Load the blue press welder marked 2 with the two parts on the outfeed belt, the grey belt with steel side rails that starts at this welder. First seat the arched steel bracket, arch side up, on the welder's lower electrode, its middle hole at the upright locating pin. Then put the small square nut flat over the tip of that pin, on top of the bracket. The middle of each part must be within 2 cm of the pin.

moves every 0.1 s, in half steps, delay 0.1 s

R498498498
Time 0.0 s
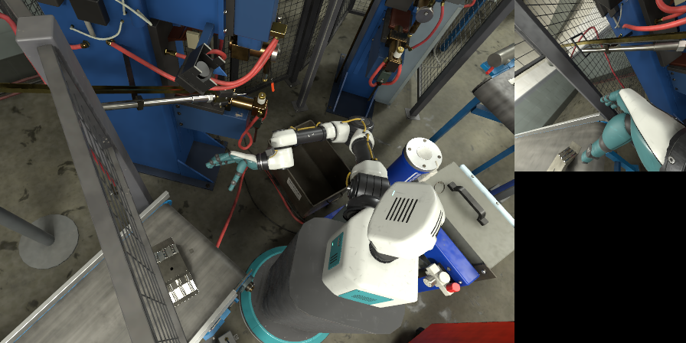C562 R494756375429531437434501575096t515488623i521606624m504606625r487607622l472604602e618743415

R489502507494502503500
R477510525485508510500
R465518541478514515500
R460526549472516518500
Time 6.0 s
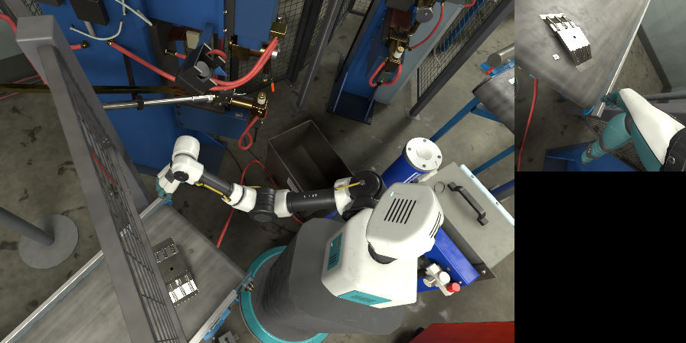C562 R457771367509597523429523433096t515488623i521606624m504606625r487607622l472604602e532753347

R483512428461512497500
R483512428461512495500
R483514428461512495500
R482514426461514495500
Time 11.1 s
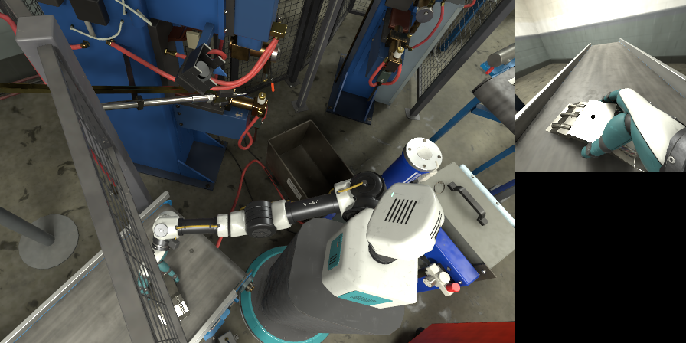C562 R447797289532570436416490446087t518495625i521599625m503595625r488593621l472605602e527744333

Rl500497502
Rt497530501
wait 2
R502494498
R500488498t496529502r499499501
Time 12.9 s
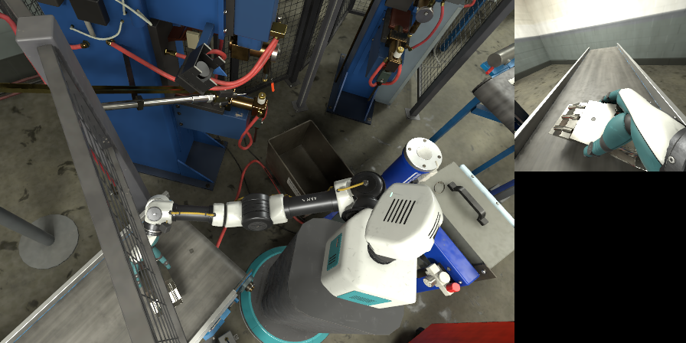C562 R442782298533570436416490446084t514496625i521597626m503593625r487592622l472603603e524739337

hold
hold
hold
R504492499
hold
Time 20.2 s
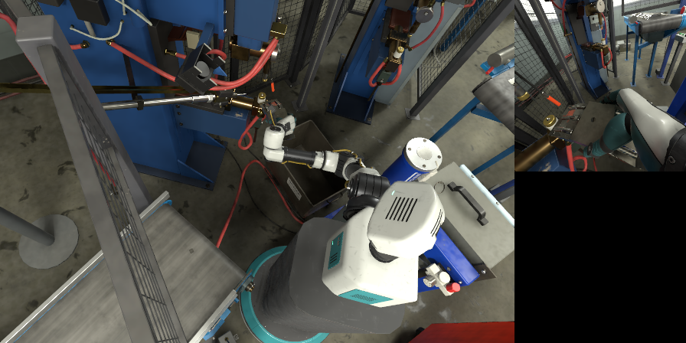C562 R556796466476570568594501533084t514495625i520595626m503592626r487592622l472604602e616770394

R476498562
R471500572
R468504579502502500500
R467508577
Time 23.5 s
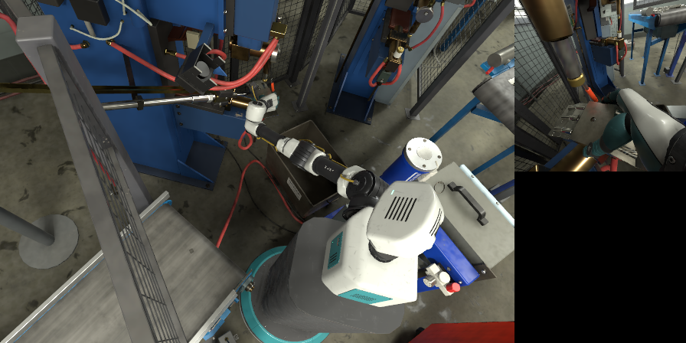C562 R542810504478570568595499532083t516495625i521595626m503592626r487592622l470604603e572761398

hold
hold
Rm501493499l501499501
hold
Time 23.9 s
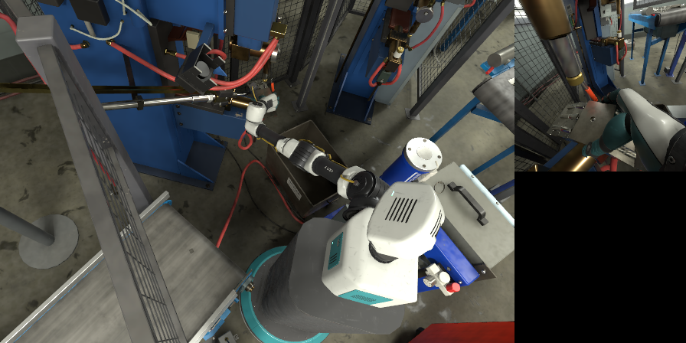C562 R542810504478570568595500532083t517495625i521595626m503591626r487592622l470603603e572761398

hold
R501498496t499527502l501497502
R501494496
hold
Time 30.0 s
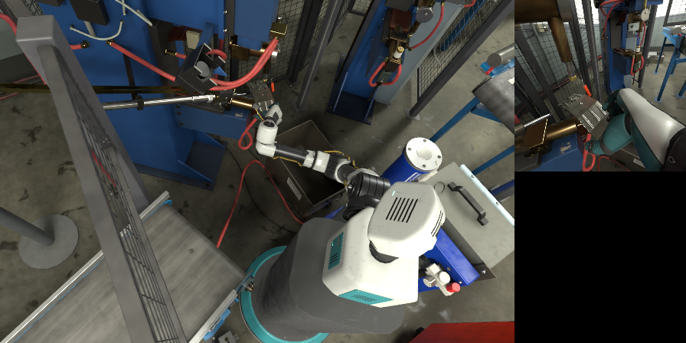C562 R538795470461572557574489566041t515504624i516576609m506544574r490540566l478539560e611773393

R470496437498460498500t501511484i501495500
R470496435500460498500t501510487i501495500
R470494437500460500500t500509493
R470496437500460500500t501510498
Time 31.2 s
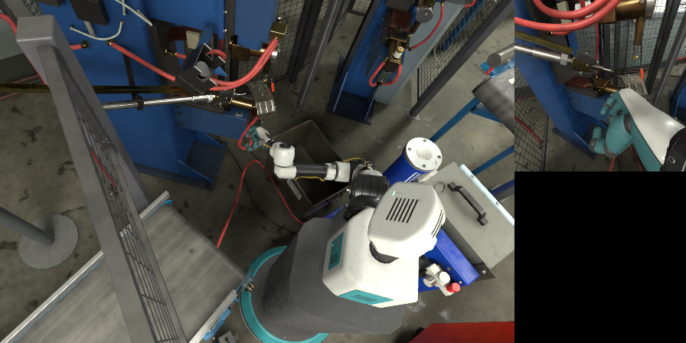C562 R518794430434574508499489599014t517526606i517566607m506543574r490540566l479539560e628772387

R466496440500460500500
R466496438500460500500
R466496438500460498500
R464496438500460498500
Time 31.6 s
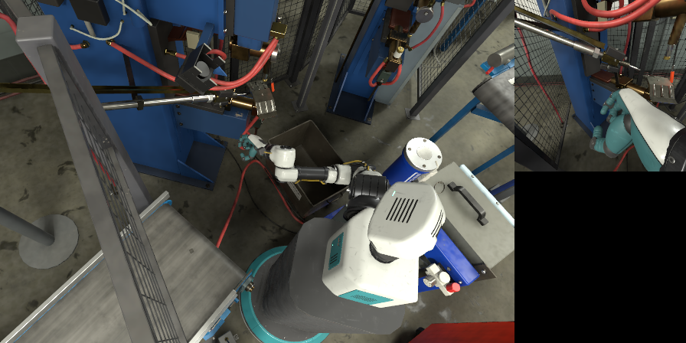C562 R511794417434575489471489595013t517527606i517567608m506543574r490540566l479539560e627774384

R464496440500462500500
R464496440500462500500
R464496438500460498500
R464496438500460498500
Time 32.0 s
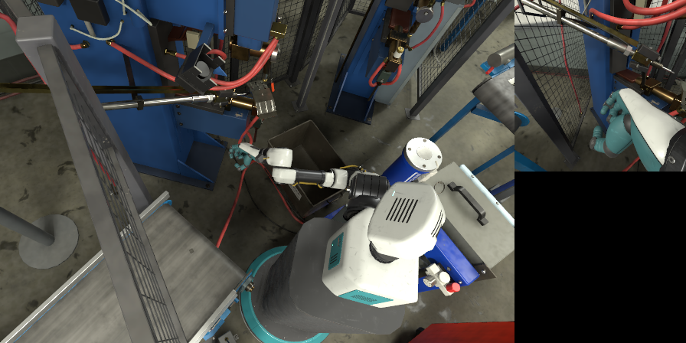C562 R504794404440575472446489584013t517527606i517567608m506543574r490540566l479539560e622778380

R464496440502460498500
R464496440502460498500
R464496438500460500500
R464496438500460498500
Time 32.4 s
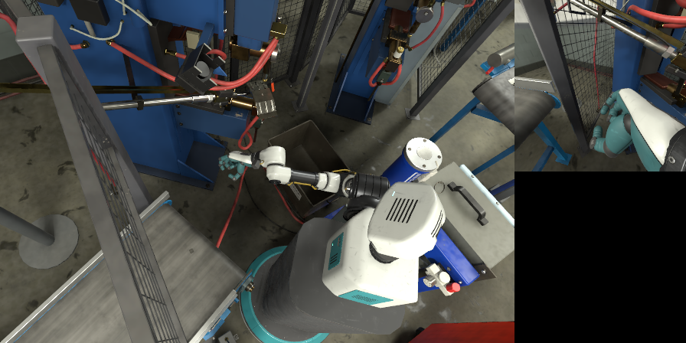C562 R497793391452576457425489565013t517527606i517567608m506543574r490540566l479539560e613782377

R464496438502460498500
R464496440502460498500
R464498438500460500500
R464496438500460500500
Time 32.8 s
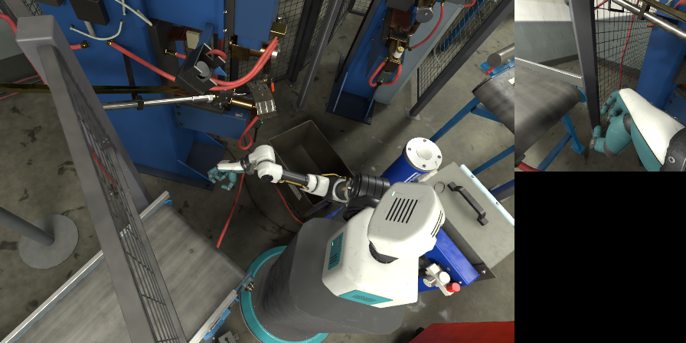C562 R490793378466577445409489541013t517527606i517567608m506543574r490540566l479539560e601785373

R464496438502462500500
R464494438502462500500
R464496438502460498500
R464494438502460500500
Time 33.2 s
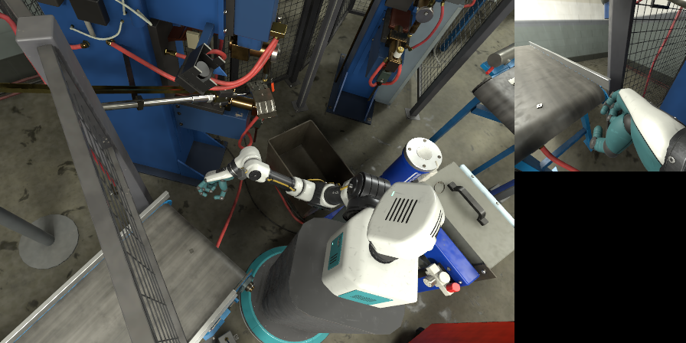C562 R483793365483577439402489514013t517527606i517567608m506543574r490540566l479539560e585785366

R464494436502460500500
R466494436500462500500
R466496436500462500500
R466496436502462500500
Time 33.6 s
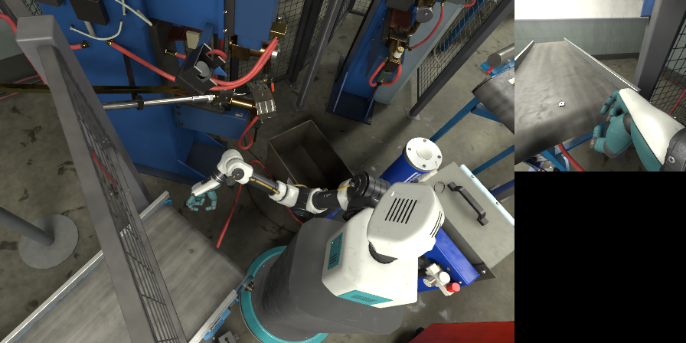C562 R476793352501577437402489486013t517527606i517567608m506543574r490540566l479539560e568782359

R463494434502460500500
R466494436502462500500
R466494436502462500500
R468494440502464502500
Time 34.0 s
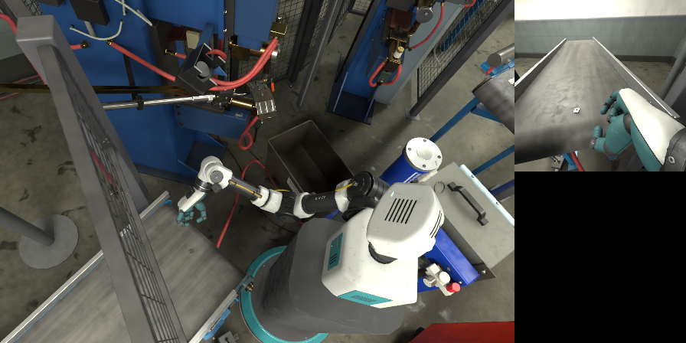C562 R469793340518578440409490459013t517527606i517567608m506543574r490540566l479539560e552774352

R471494443502466502500
R478496454502472502500
R484496466500480500500
R491496479500488500500
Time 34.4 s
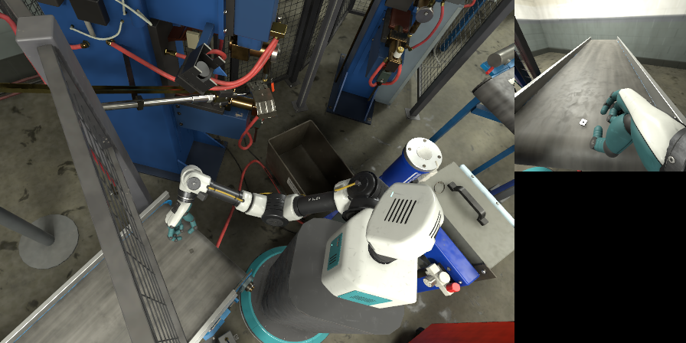C562 R464792329531578446421490439013t517527606i517567608m506543574r490540566l479539560e541765348

R497496488
hold
hold
R502496498
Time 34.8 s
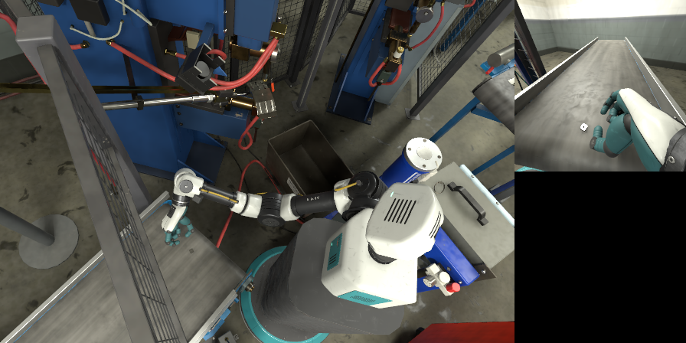C562 R463792328533578447423490437013t517527606i517567608m506543574r490540566l479539560e540764347

hold
R507502491502498502500
R517514478504494501500
R526522466504492501500
R528526464506492503500
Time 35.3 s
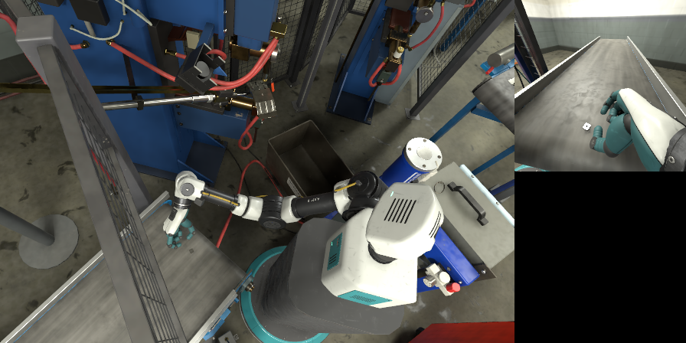C562 R466795324534580450425490434013t517527606i517567608m506543574r490540566l479539560e542766344

R524528469506492503500
R519530477504492501500
R512528486
R505524493
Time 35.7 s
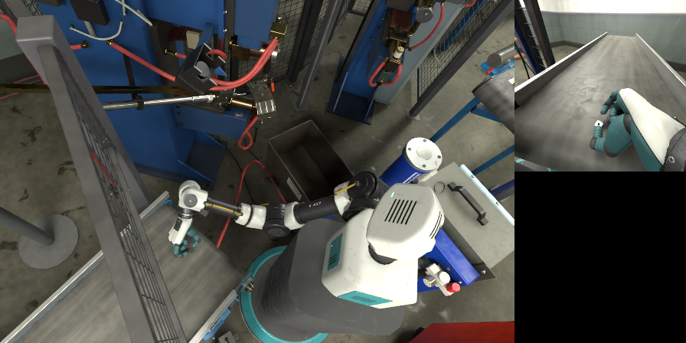C562 R470802320535582454429491430013t517527606i517567608m506543574r490540566l479539560e544769339

R502514498
hold
R502502498
hold
Rt498499501
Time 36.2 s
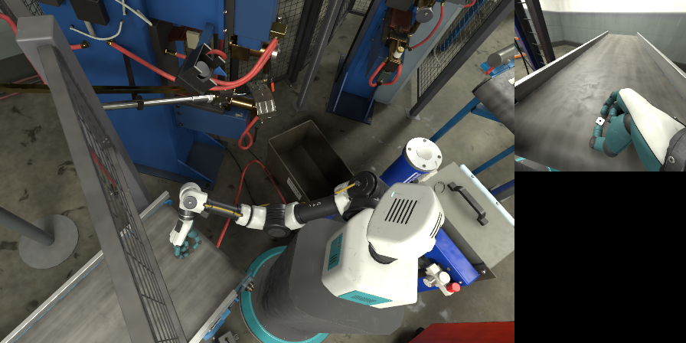C562 R470803320535582454429491430013t519528605i517567608m506543574r490540566l479539560e544769339

Rt498504501i500495500
Rt499504501
hold
Ri501495500
Rt499502500i501495500
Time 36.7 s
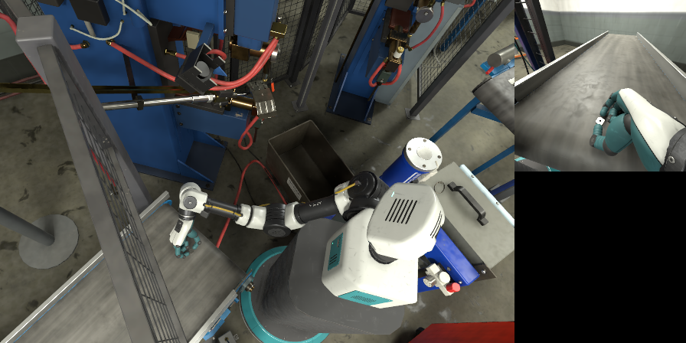C562 R470803320535582454429491430008t519531606i518563608m506543574r490540566l479539560e544769339

Ri501495500
Rt498503500i500495500
Rt499501501i500499500
Rt499501500i500498499m500500499r500500499l500500499
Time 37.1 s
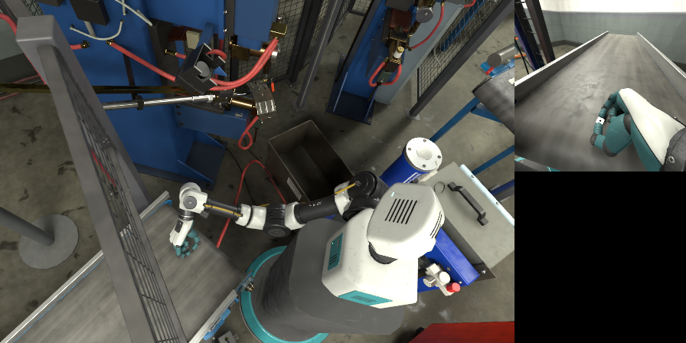C562 R470803320535582454429491430004t519532606i518558608m506543574r490540566l479539560e544769339

Rt499502499i501497498m500500497r500500497l500500497
hold
Rt499504499i501495498m500500497r500500497
Rm500500497r500500497l501500498
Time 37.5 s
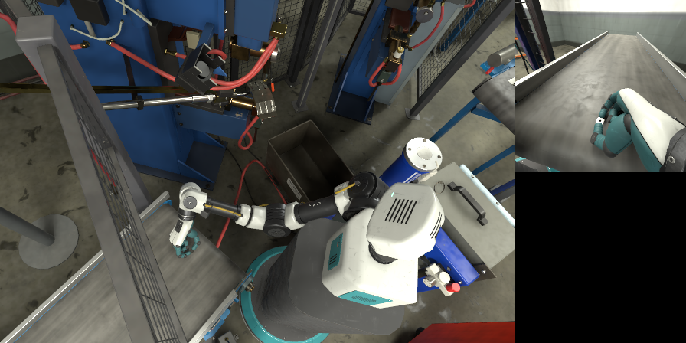C562 R470803320535582454429491430003t519533606i519558608m506543571r490540563l479540557e544769339

Rm500500497l501501498
Rm500500497r500500497l500501498
Rm500500497r500500497l500500498
R502496498
R502488498m500501498r500501498l500501498
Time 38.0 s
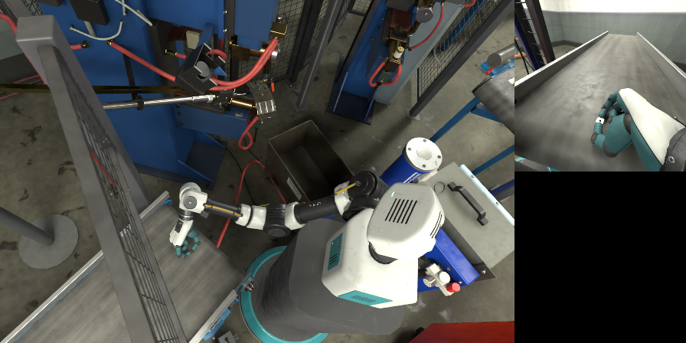C562 R470803320535582454429491430003t519533606i519558608m506543567r490540559l479540554e544769339

R501480496
R502476498t500502498i500497498
R502476498m500500501r500501501l500500501
R502478498
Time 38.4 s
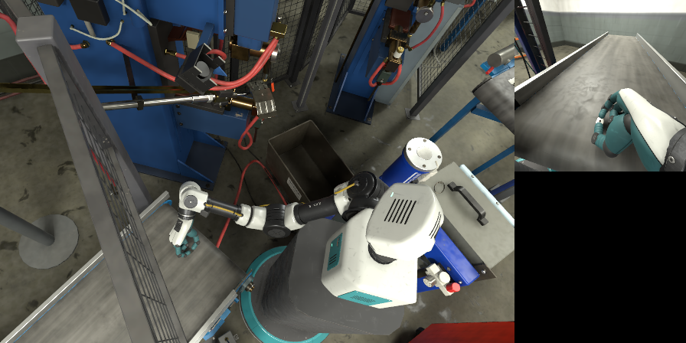C562 R470800320535582454429491430003t518533606i518558608m506544565r490541558l478541553e544769339

R502476498t500501499m500500502r500501502
R502474498l501499501
R502472498
R501474496
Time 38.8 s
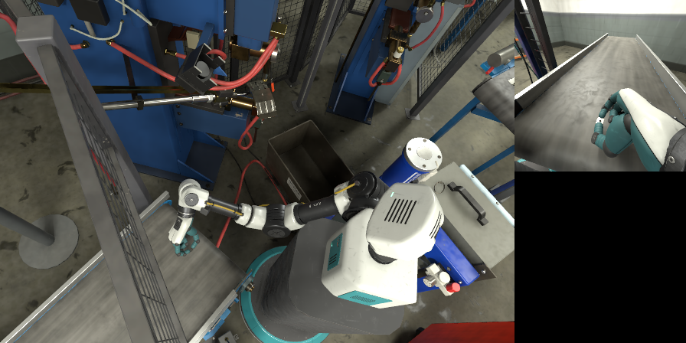C562 R470795320535582454429491430003t518533606i518558608m506544567r490542560l479540554e544768339

R501478496
hold
hold
hold
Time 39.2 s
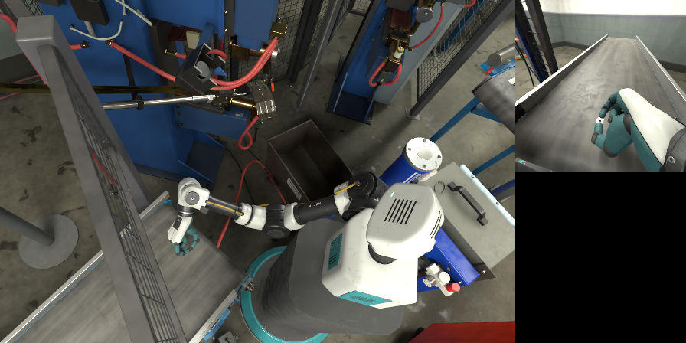C562 R470793320535582454429491430003t518533606i518558608m506544567r490542560l479540554e544768338

hold
hold
R502498498
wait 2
R510498515500510500500
R516498532500520500500
R525498551500528500500
R528498561500534500500
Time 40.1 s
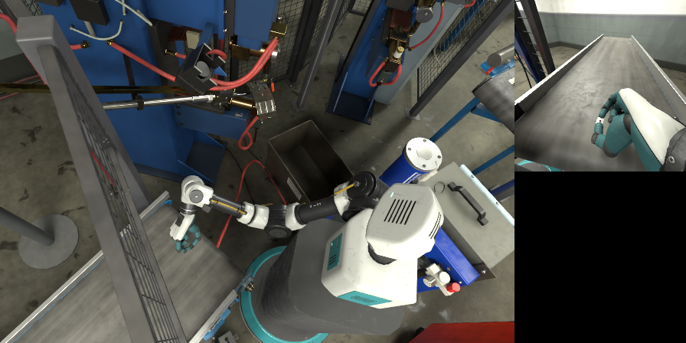C562 R472793324531582451423491437003t518533606i518558608m506544567r490542560l479540554e549773341

R530500565500538500500
R531500567500538500500
R531498567500538500500
R531498567500538500500
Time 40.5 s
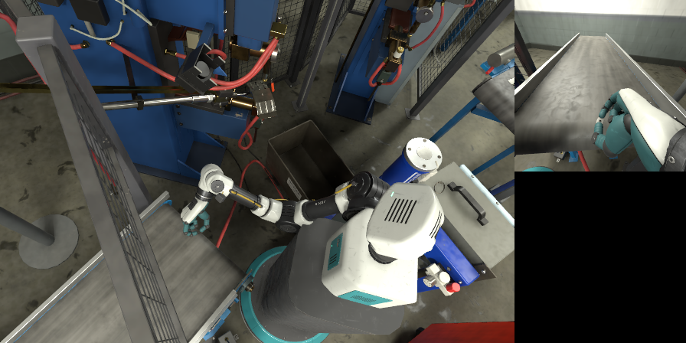C562 R477793338516582445409491460003t518533606i518558608m506544567r490542560l479540554e563781349

R531498567500538500500
R530500565500538500500
R531500567500540500500
R533500566500540500500
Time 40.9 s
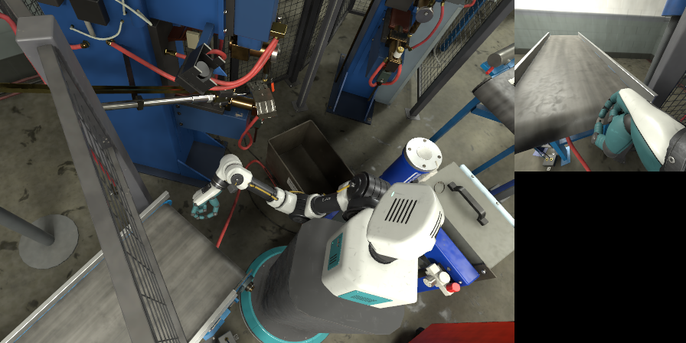C562 R483793352500582442401491486003t518533606i518558608m506544567r490542560l479540554e578786359

R531498567500538500500
R531498567500538500500
R531500569500538500500
R531500569500538500500
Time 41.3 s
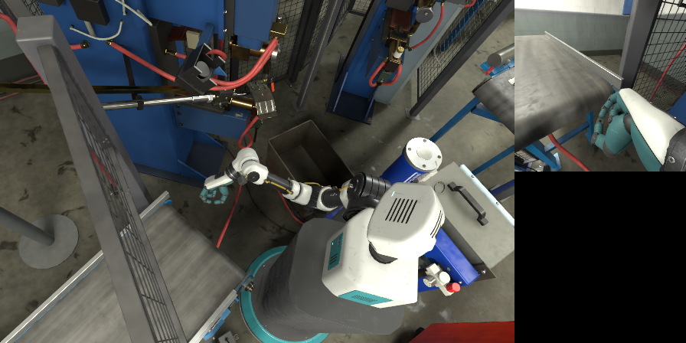C562 R488793367484582444401491514003t518533606i518558608m506544567r490542560l479540554e593786369

R531500569500538500500
R531500569500540500500
R531500569500540500500
R531498569500540500500t501502499
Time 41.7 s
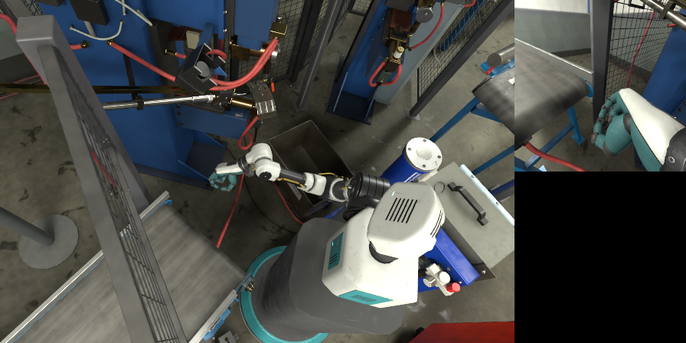C562 R494794380472581449408491538003t518533606i518558608m506544567r490542560l479540554e604783376

R531498571500538500500t501503498
R531498571500538500500m500500499r499500499
R531500571500540500500t500504498i501495498r499500498l500501499
R533500570500540500500m500500498
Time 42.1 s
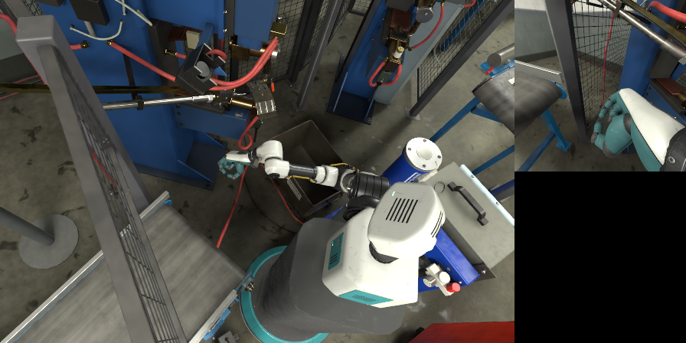C562 R500794397457581460424491564003t519533606i518558608m506544567r490542560l479540554e618776387

R533500572502540500500l500501498
R531500573502538500500r500501499
R531500573500540502500
R531500573500540502500t500503498
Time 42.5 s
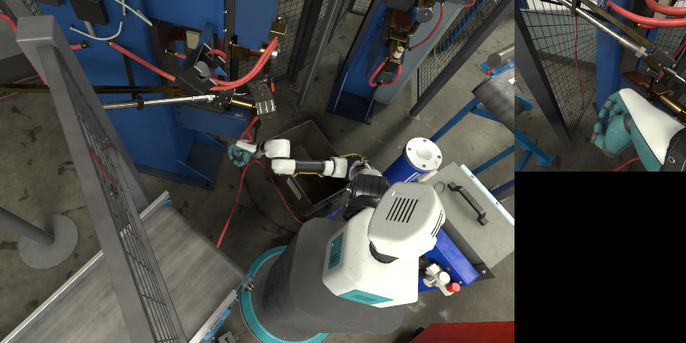C562 R506794411449581472442491581003t519533606i518558608m506544565r490542558l478541553e625770392

R532498575500540500500t500504498
R532498575500540500500
R532500575500540500500
R532500575500540500500m500500499
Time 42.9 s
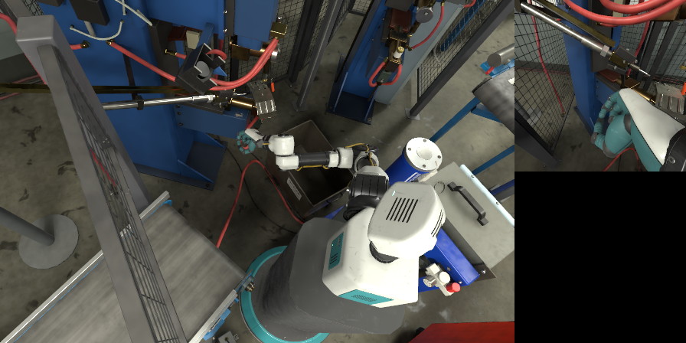C562 R514794430442581489470491595003t519533606i518558608m506544565r490543558l478541552e629759400

R531500573500540500500
R534500574500540500500t500503498i500496498
R533500572502538500500m500500501r500499501l500499501
R533500572502538500500t500502499i500497499m500500502
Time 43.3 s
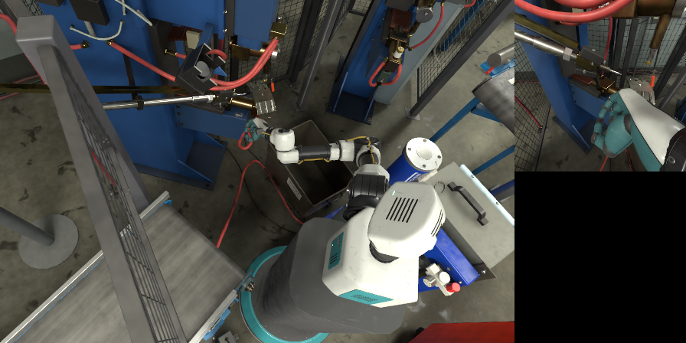C562 R521795446441581506497491600003t519533606i518558608m506544564r490543558l478541552e629755404

R532502575500540500500m500500503r500499502l501499502
R532502575500540500500
R531502571500540500500
R533502570500540500500
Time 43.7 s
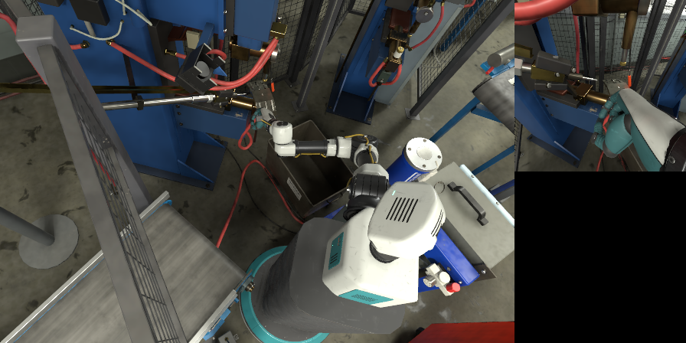C562 R527796461444581520521491597003t519533606i518558609m506544567r490541560l479540554e626756404

R533504572500540500500
R533506570502540500500
R531506569502540500500
R531506569502540500500t500503498i501496498
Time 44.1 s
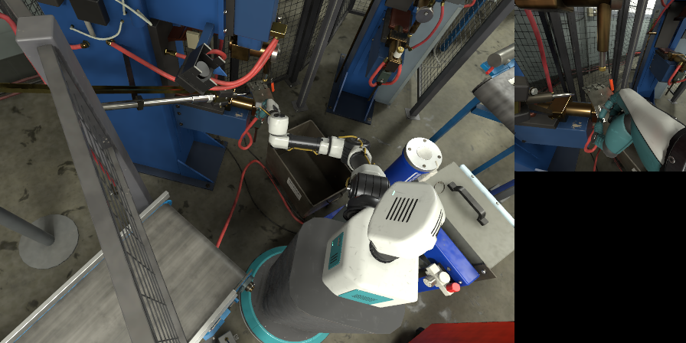C562 R534797476451580534548492588003t519533606i518558609m506544567r490541560l479540554e619760403

R531506567500538500500t500504498i501495498
R530508563500538500500m500500499r500500499l500501499
R527508555502536500500i501494497m500500498r500501498
R522508546502530500500l500501498
